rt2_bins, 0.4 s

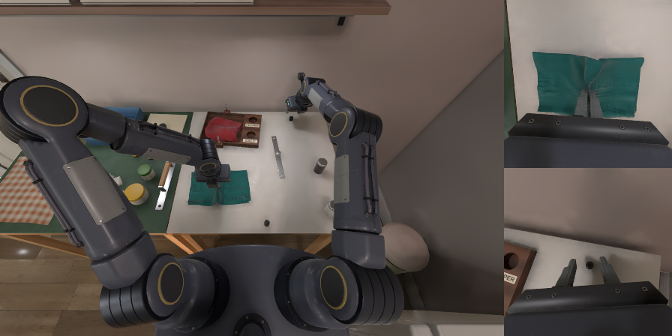R 788 -191 64, 48 13 -87, 26 -96 0, 44. L 409 128 46, 14 0 -99, 1 -100 0, 3. Base. Head 0 57. Camera 44 0 716, 54 0 -84, 0 -100 0

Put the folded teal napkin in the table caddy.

0 128 128 128 128 128 128 153 159 112 175 127 128 126 241 128 128 128 128 128
